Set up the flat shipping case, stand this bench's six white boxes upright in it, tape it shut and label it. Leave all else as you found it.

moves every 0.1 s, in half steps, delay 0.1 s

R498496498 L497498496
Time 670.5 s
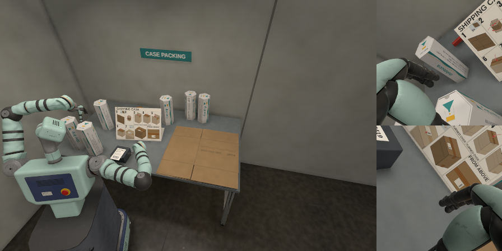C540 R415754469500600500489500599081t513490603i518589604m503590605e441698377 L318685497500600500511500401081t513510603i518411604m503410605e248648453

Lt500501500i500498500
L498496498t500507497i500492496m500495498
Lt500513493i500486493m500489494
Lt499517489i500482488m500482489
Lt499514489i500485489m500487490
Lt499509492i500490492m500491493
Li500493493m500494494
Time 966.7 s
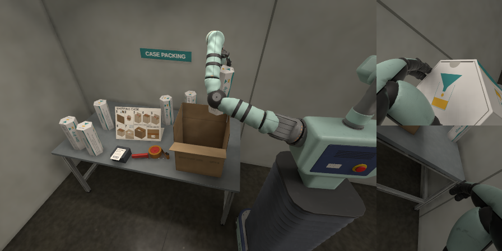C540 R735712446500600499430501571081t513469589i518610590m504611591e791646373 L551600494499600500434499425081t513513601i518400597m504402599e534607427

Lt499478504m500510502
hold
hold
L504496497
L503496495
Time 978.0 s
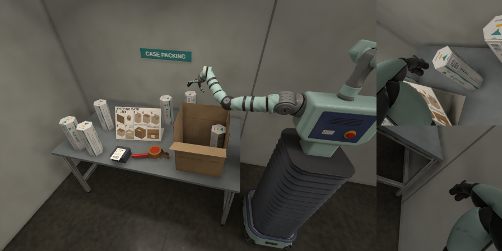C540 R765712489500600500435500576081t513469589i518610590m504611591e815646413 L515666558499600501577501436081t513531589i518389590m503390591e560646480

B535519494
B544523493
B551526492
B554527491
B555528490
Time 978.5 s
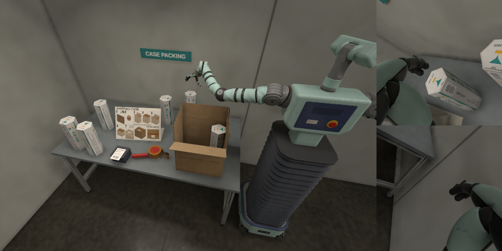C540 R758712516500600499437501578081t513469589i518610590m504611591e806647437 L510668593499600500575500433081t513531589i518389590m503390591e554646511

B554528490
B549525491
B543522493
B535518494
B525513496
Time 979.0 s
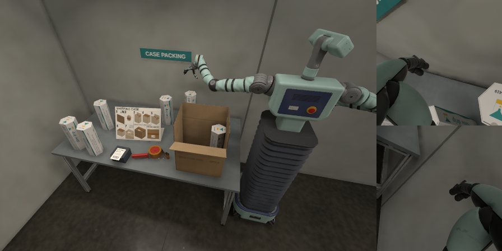C540 R752712541500600499440501580081t513469589i518610590m504611591e798646460 L507668625499600500573500431081t513531589i518389590m503390591e548646542

B513507498
hold
hold
hold
hold
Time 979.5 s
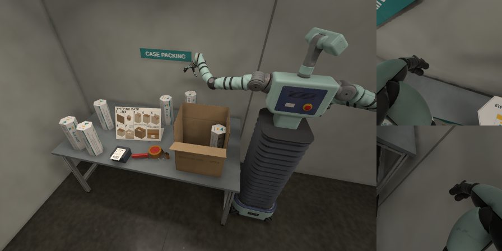C540 R752712542500600500440500580081t513469589i518610590m504611591e797646463 L507666627499600500572501431081t513531589i518389590m503390591e547646545

hold
hold
hold
hold
hold
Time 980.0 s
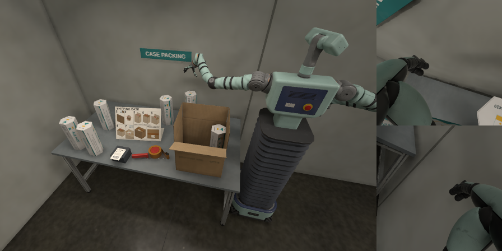C540 R752712544500600499440501580081t513469589i518610590m504611591e797646463 L507668629499600500572500431081t513531589i518389590m503390591e548646546

hold
L502542498
L501590504
L499606504
L498606502
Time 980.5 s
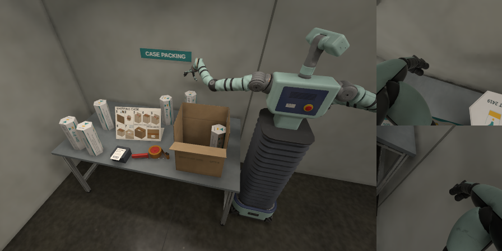C540 R752712543500600499440500580081t513469589i518610590m504611591e797646463 L507683629499600500572500431081t513531589i518389590m503390591e549652545

L498604500
L500596498
L501556496
L503514495
L502498498
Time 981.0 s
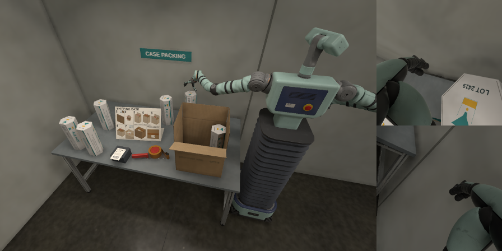C540 R752712543500600499440501580081t513469589i518610590m504611591e797646463 L506703629499600500572500431081t513531589i518389590m503390591e553659545

hold
hold
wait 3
L500494500
hold
hold
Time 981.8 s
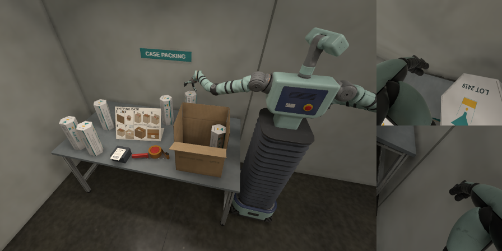C540 R752712543500600499440500580081t513469589i518610590m504611591e797646463 L506703630499600500572501431081t513531589i518389590m503390591e553658545

hold
L503532504
L503566507
L505566503502498500500
L506552499
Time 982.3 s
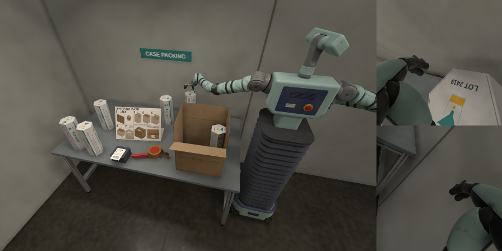C540 R752712543500600499440500580081t513469589i518610590m504611591e797646463 L507714631500600500573501431081t513531589i518389590m503390591e556660549

L503528495
hold
hold
L502496498
Lt500498503i500505504m500503503
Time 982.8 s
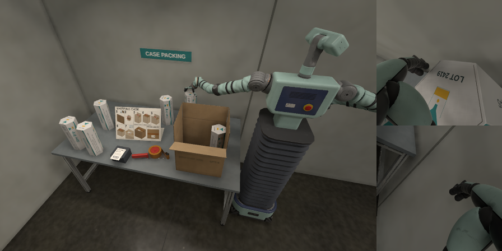C540 R752712543500600499440500580081t513469589i518610590m504611591e797646463 L507718630499600501573501432081t513531589i518389590m503390591e557661549

Lt500495504i500507505m500505504
Lt500496504i500507505
Lt500496503i500507505m500505504
Li500505504m500504504
Li500505504m500504504
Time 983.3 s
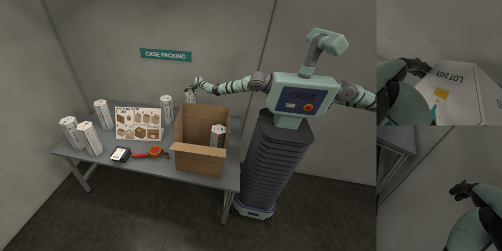C540 R752712543500600499440501580081t513469589i518610590m504611591e797646463 L507718630499600501573501432081t513526594i518398596m503396596e557661549

Lt500498501i500500499m500505503
Lt500497502i500500499m500506504
Lm500506504
Lt500497502m501500500
Lt500497502m500499499
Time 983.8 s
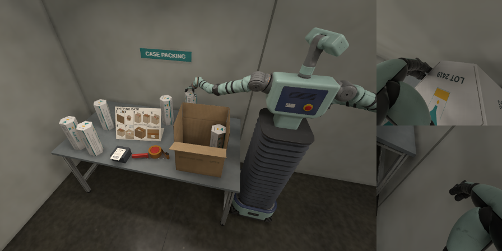C540 R752712543500600499440501580081t513469589i518610590m504611591e797646463 L507718630499600501573501432081t513522597i518398596m504401600e557661549

Lt500497502
Lt500497502
Lt500497502i500499500
Lt500497502
hold
Lt500497501i500504502m500503501
Lt500487504i499511505m500508502
Lt501475506i499518507m500512503
Lt501471505i499519506m500513502
Lm500513503
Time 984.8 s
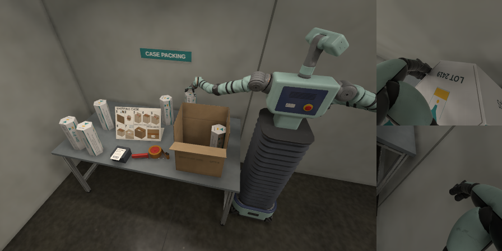C540 R752712543500600499440501580081t513469589i518610590m504611591e797646463 L507718630499600501573501432081t513513601i518401598m503401600e557661549

Lt501474505
Lm500513503
Li500517506
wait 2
L502472498
L502446498
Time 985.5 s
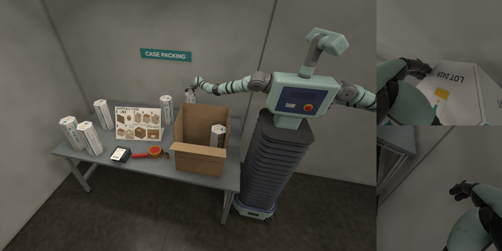C540 R752712543500600499440501580081t513469589i518610590m504611591e797646463 L507716630499600501573501431081t514513601i518402598m503402600e557661548

L505418493
L510398486
L513388483
L515388483t499474504
L513390483500502500500
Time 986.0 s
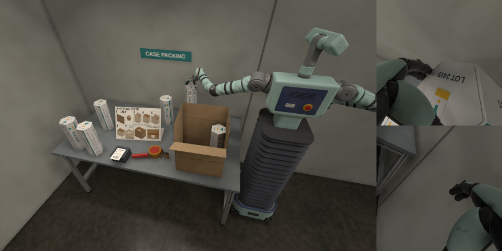C540 R751712543500600499440501580081t513469589i518610590m504611591e797646463 L509692628499600501573501432081t514513601i518402598m503402600e550658541

L513390483e478466490
L515392483498506500500e479462494
L515392483498508498500e483460497
L515392481500510498500
L516390479500512500500
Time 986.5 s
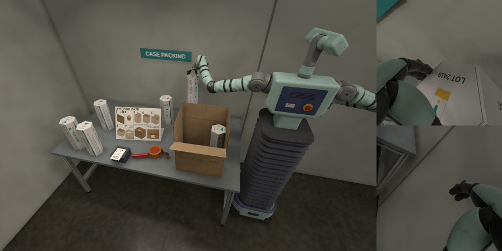C540 R751712543500600499440501580081t513469589i518610590m504611591e797646463 L513664623500600500569501427081t513513601i518402598m503403601e545648539

L518392478500516500500
L518390478500518500500
L518390478500518500500
L518392476500520500500
L518392476500520500500i499515504
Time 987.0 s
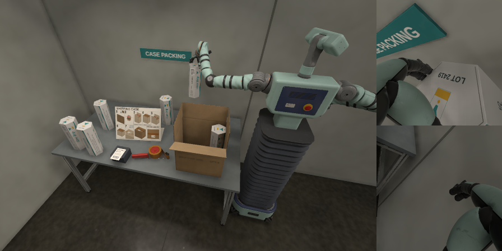C540 R751712543500600499440501580081t513469589i518610590m504611591e797646463 L517637618499600500556501417081t513513601i518402598m503403601e542635539

L520392476500520500500
L520392478500520500500
L520394478500520500500
L523400481500520500500e507428505
L527410491500518500500e512432510
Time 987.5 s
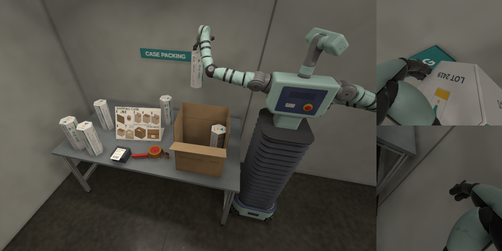C540 R751712543500600499440501580081t513469589i518610590m504611591e797646463 L522610613499600500538500408081t513513601i518402598m503402600e542616540

L539430511502512500500
L549454534502508500500
L561478556
L565488565
L545492543t499475504i500515505m501513502
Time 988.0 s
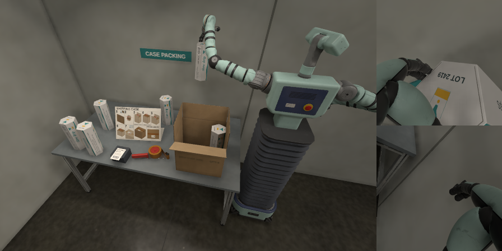C540 R751712543500600499440501580081t513469589i518610590m504611591e797646463 L535600624499600500532500405081t513513601i518402598m503402600e549607551

L519492513
hold
hold
hold
hold
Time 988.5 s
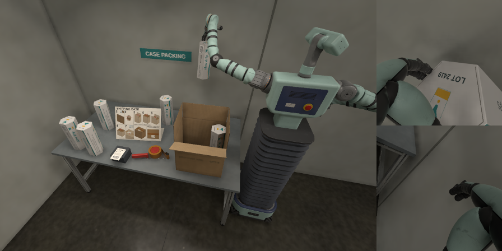C540 R751712543500600499440501580081t513469589i518610590m504611591e797646463 L537600625499600500532501405081t512513601i518402598m504402600e549607552

L506496497
hold
hold
hold
hold
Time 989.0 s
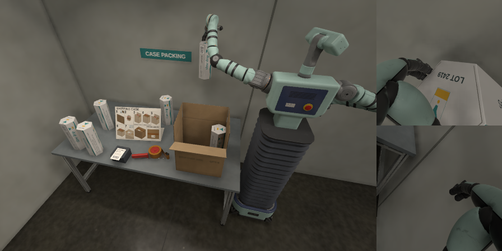C540 R752712544500600499440501580081t513469589i518610590m504611591e797646463 L538600626499600500532501405081t512513601i518402598m504402600e549608552

hold
B495498500
L503494495 B485493500
B474488500
Lt501474504m499513503 B465484500
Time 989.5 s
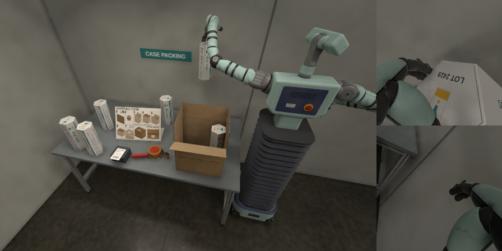C540 R752712539500600499440501580081t513469589i518610590m504611591e798646456 L538601622499600500532500405081t512514601i518402598m504402600e550608544

B457480501
B450476501
B445474501
B442474500
L503498504 B442474500
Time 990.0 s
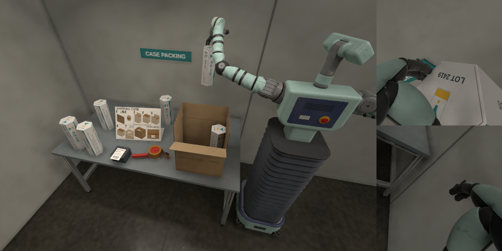C540 R759712506500600500440500580081t513469589i518610590m504611591e804646426 L545599587499600501532501405081t513513601i518402598m503402601e556608514

B444474501
B448475501
B453478500
B459481500
B468485501
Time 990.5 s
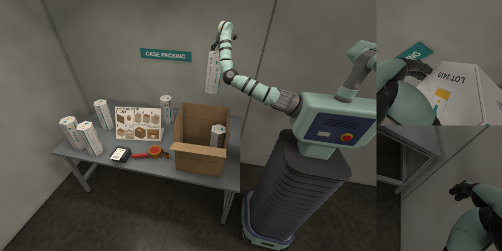C540 R765712476500600500440500580081t513469589i518610590m504611591e810646397 L551599557499600501532501405081t513513601i518402598m503402601e562608484

B478490501
B489495500
B494500500
B487503500
Lt500476504m500514502 B475506500
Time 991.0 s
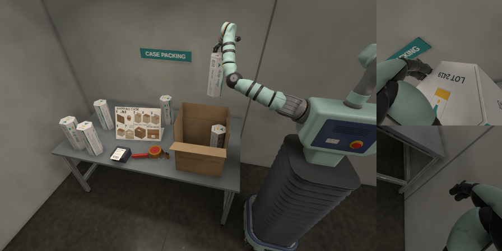C540 R765712470500600499440501580081t513469589i518610590m504611591e811646389 L551601551499600500533500405081t513513601i518402598m503402601e562608476

B463509500
B452511500
B444512501
B441512501
B441513500
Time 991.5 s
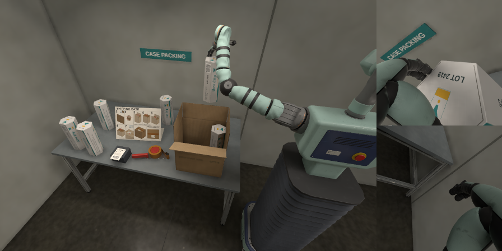C540 R752711442500600500440500580081t513469589i518610590m504611591e799646363 L537599522499600501533501406081t514513601i518402598m503403601e550608449

Lt498475504 B444513500
B449511501
B456509501
B467507500
B480505500
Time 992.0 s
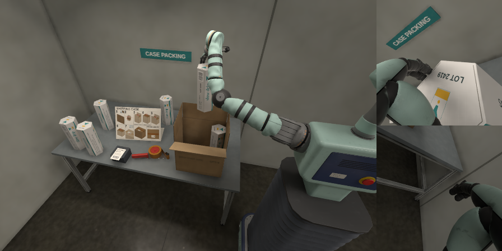C540 R741711419500600500440500580081t513469589i518610590m504611591e787646340 L526600499500600501533501406081t513514601i518402598m503403601e539608427

B492502500
hold
hold
hold
hold
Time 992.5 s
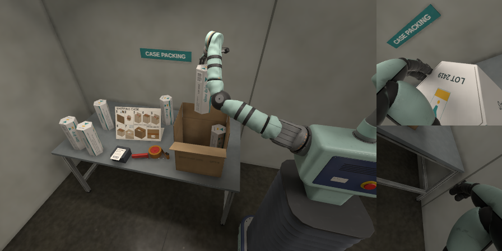C540 R741712419500600499440501580081t513469589i518610590m504611591e786646339 L526600500499600500533500406081t512514601i518402598m503403601e538608425

hold
hold
L497492482
L497492486
L501492494
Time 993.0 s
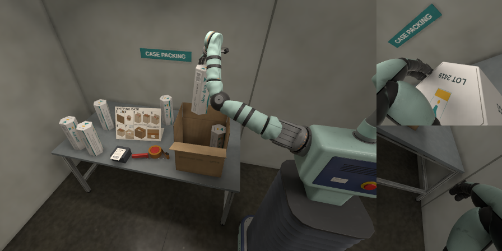C540 R740712418500600500440500580081t513469589i518610590m504611591e786646339 L524600496499600501533501406081t512514601i518402598m503403601e537608423

hold
L504494497
hold
L501492492
hold
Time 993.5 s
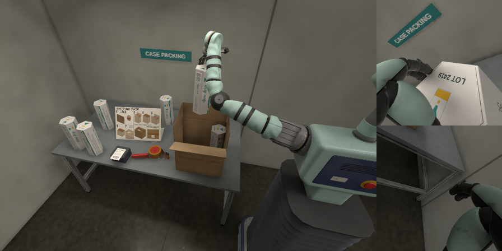C540 R740712418500600499440501580081t513469589i518610590m504611591e786646338 L525600497499600500533501406081t512514601i518402598m503403601e537607423

R502498498
Lt501475505i499513505m501514503
L504492497
hold
L503492495
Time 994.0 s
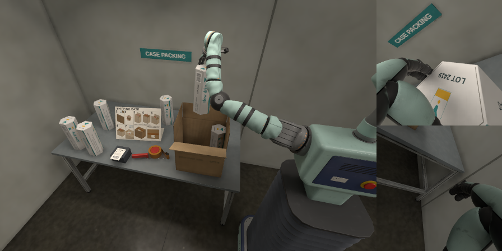C540 R740712419500600499440501580081t513469589i518610590m504611591e786646339 L525600497499600500533501406081t513514601i518402598m503403601e537607423

hold
hold
L501540496504502497500
L504586497506504497500e464556450
L502600498504504497500e472572458
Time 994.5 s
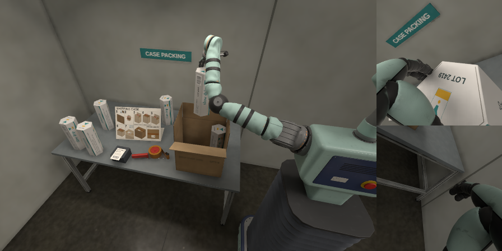C540 R741712418500600499440500580081t513469589i518610590m504611591e786646339 L525609497500600503531502405081t513514601i518402598m503403601e533613417

L499600496e480574471
Re500500498 L499602496500500498500e488580478
L502596498
L504600497
L504600497
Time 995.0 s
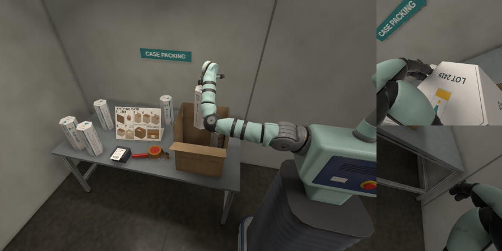C540 R740712418500600499440501580081t513469589i518610590m504611591e786646339 L525639497502600504531503405081t513514601i518402598m503403601e530635411

L506598501
L511598504e516574489
L513598506e519568492
L516596509e521560490
L516596509
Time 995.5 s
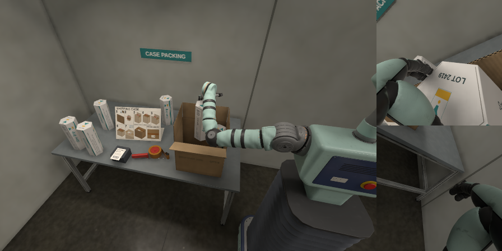C540 R740712418500600499440501580081t513469589i518610590m504611591e786646339 L527668499502600503531503405081t513514601i518402598m503403601e534654407

L516598509
L516598509
L516594507
L511588502
L504584499
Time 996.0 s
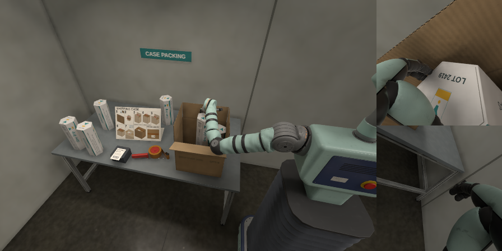C540 R740712418500600499440501580081t513469589i518610590m504611591e786646339 L530697502502600503531502405081t513514601i518402598m503403601e541667406

L502580500
L502572498
L502552498
L500530498
L502510498t500474504i500512504
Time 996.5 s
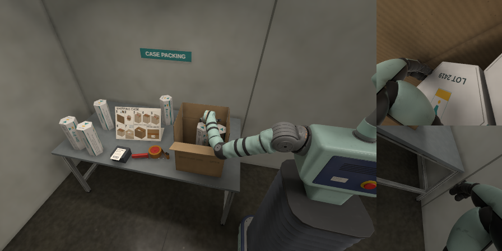C540 R740712418500600499440501580081t513469589i518610590m504611591e786646339 L530715502502600503531502405081t513514601i518402598m503403601e545673405

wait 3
L500498498t500482504i500510503m500511502
Lt500494502i500503501m500504501
Lt500501500i500499500m500499500
Lt499501499i500498499m500499499
Lt501501500i500498499m500498499
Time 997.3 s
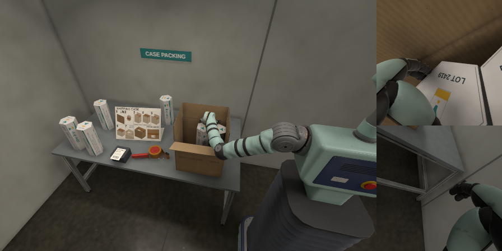C540 R740712418500600499440500580081t513469589i518610590m504611591e786646339 L530716502502600503531503405081t513516600i518400597m503401601e545673405

Lt502501499i500498498m500498498
Lt501505497i500494496m500494495
Lt499512490i500491492m500488489
Lt499512491i500492494m500490491
Li500496496m500494495
